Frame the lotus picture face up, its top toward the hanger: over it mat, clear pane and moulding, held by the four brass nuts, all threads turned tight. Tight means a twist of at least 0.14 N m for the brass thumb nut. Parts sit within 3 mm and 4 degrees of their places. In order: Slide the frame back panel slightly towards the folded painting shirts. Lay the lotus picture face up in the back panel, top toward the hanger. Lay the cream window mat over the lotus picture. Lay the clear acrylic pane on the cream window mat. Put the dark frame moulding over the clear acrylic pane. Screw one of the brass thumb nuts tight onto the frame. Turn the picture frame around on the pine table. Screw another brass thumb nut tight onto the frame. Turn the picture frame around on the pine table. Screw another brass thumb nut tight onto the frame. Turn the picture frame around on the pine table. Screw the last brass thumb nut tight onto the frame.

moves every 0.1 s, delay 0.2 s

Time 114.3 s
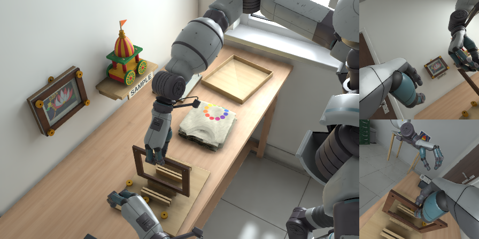C545 R481728436500600500455500411004t521546653i533570654m508570655e559634541 L459718381445564553547577456024t521465653i530420655m506420655e567663258

R509456507502499500500e513475506
R516462514504497501500t504536484i498484493m499480489e519474511
R525474522506494502500e523476514
R534489529509493502500e526480517
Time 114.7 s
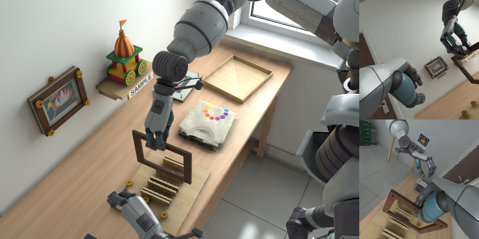C545 R484710438499600502455501410004t521546653i533570654m508569655e563623542 L459718381445564553547577456024t521465653i530420655m506420655e567663258

R538500533510492502500e528484519
R540507534510491502500e529486519
R540508534510491502500e531486519
R541509535511491502500e531488518
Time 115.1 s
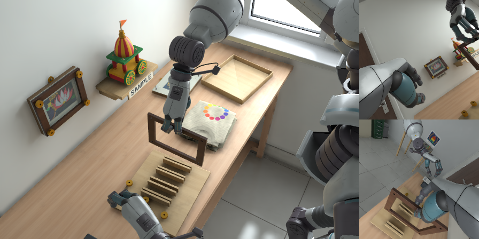C545 R498706451494599514465511407003t522545654i534570654m502567654e574614550 L459718381445564553547576456024t521465653i530420655m506420655e567663258

R541510535511491502500t501536484e531490517
R540510536511491503500e532489515
R538510537511491503500e533490515
R538511538512491502500e533492515
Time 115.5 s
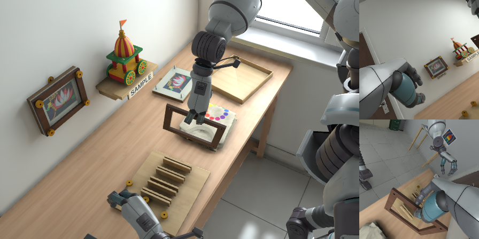C545 R514709466486595527476523406003t522545654i534570654m502567654e588609558 L459718381445564553547577456024t521465653i530420655m506420655e567663258

R536511540512490502500t500536484i496483493m505481489e533493513
R534513541512490503500e534496513
R532513542513490503500e535498514
R530513543513490503500m500482490e537511518
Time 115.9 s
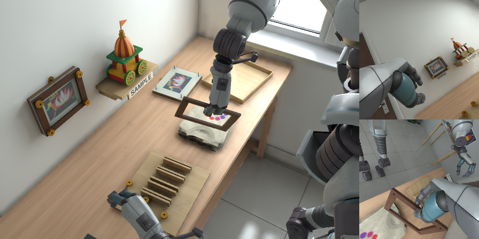C545 R529714483477589540488538408003t522545654i533570654m505568654e602606565 L459718381445564553547577456024t521465653i530420655m506420655e567663258

R527514545513489503500e541527523
R524515546514489503500e543537525
R521516548514489504500e546540522
R517515549514489504500e547539519
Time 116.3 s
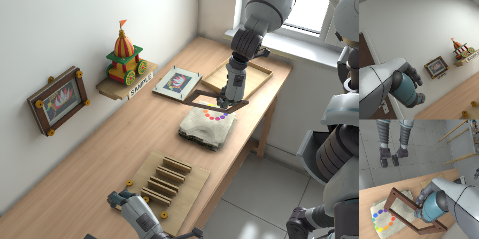C545 R540719502465579550499553415003t521545654i532571654m507568654e619611573 L459718381445564553547577456024t521465653i530420655m506420655e567663258

R513516550515488504500e548541514
R509516550516488504500t499536484e543535510
R504518551515488504500e542534507
R498520551515488504500e535531504
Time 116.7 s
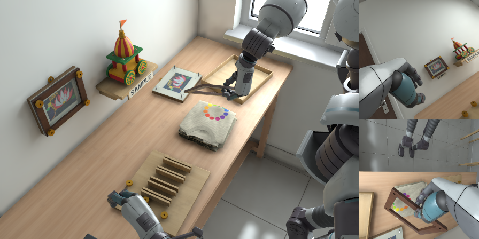C545 R546725524451565558509569428003t521545654i532571654m507568654e640628581 L459718381444564553547577456024t521465653i530420655m506420655e567663258

R492518551515488505500e531528502
R488518550515488505500e525523501
R484519549515489505500
R479518548515489505500
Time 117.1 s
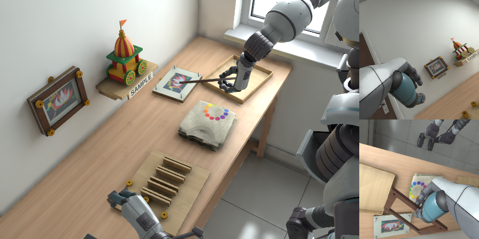C545 R544732545437550560515583446003t521545653i532570654m507568654e655640583 L459718381445564553547577456024t521465653i530420655m506420655e567663258

R475517546514489504500e500515500
R473518545513489504500e498518500
R472518545513489504500e495514501
R472518544513489504500t498535484e490510501
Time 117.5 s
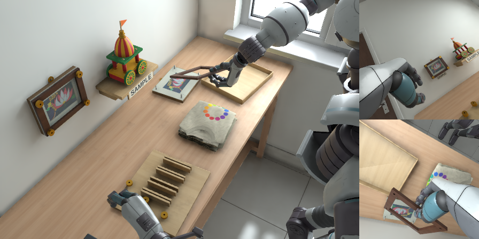C545 R534738565425534557516593466003t521545653i532570654m507568654e659647584 L459718381445564553547577456024t521465653i530420655m506420655e567663258

R472516541512489504500e489508501
R474515538511490504500e486509500
R481513529509493503500
R488508519506495502500
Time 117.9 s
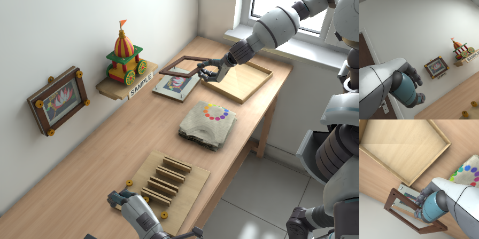C545 R522744582415520549514598485003t521545653i532570654m507568654e655652584 L459718381445564553547576456024t521465653i530420655m506420655e567663258

R494504509
hold
hold
hold
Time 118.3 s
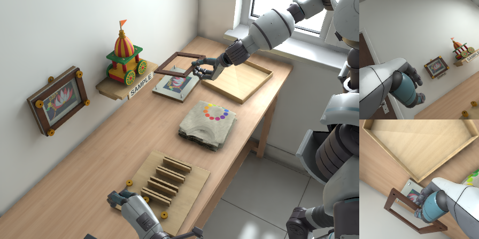C545 R517747589412515545513599493003t521545653i532570654m507568654e652654584 L459718381445564553547576456024t521465653i530420655m506420655e567663258

hold
R497506499501500500500
R493513497502500499500
R489523494502500498500
R486529493503500497500t497535484
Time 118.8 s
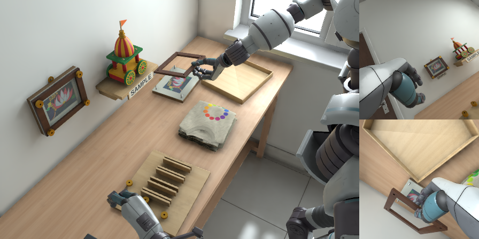C545 R516748589412514545513599494003t521545653i532570654m507568654e651654584 L459718381445564553547577456024t521465653i530420655m506420655e567663258

R488530494
R491524495502500498500
R496516497
R499507499
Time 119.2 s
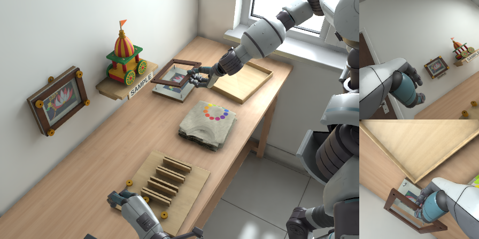C545 R511759586412516545516599497003t520545653i532570654m507568654e641660583 L459718381445565553547576456024t521465653i530420655m506420655e567663258

R502504500
R503502498
R503501498
R503500498
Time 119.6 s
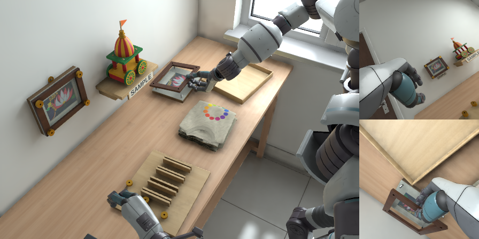C545 R510763586413516546517598498003t520545653i532570654m507568655e638663583 L459718381445564553547576456024t521465653i530420655m506420655e567663258

R503500499
R504500499e502496501
R504500499
R503499498
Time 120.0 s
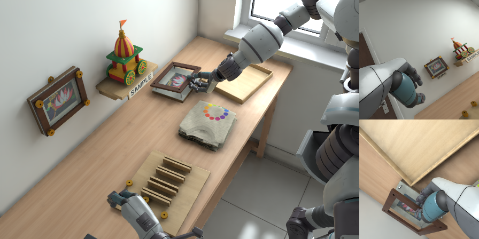C545 R512764585413516546517598498003t520545653i532570654m507568655e639663583 L459718381445564553547576456024t521465653i530420655m506420655e567663258

R503500498
R503501498
R502502500500499500500
R500503502t497535485m500480489
